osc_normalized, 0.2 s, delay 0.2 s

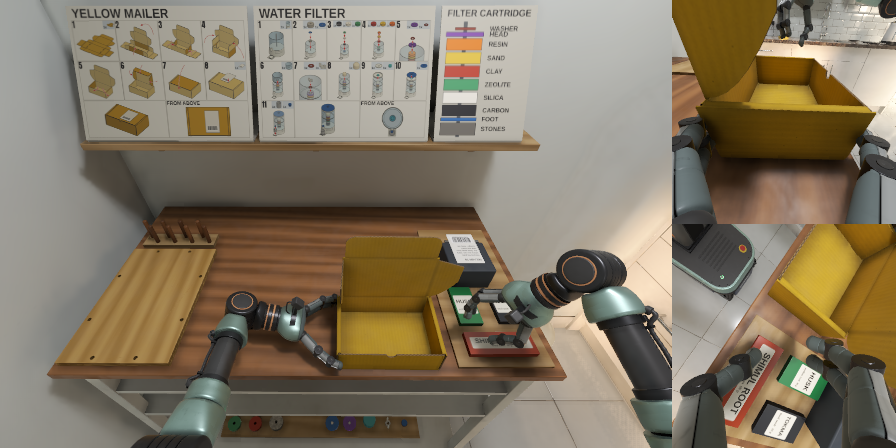R 476 -318 974, 12 39 -91, 76 55 34, 48, tips 0 -33 145, 12 32 147, -12 32 147. L 508 -9 900, -3 -96 -27, -100 3 0, 126, tips 0 84 140, 12 -80 142, -12 -79 142. Base. Head 0 41. Camera 138 -2 1563, 75 0 -66, 0 -100 0

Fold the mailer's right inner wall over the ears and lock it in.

[0.020, -0.208, -0.046, -0.037, 0.184, -0.331, -0.01, 0.000, -0.017, 0.000, 0.000, 0.017, 0.000, 0.000, 0.011, 0.000, 0.003, -0.003, 0.001, 0.000, 0.000, 0.000, -1.00, 0.000, 0.000, 0.000, 0.000, 0.000, 0.000, 0.000, 0.000, 0.000, 0.000, 0.000, 0.000, 0.000, 0.000]
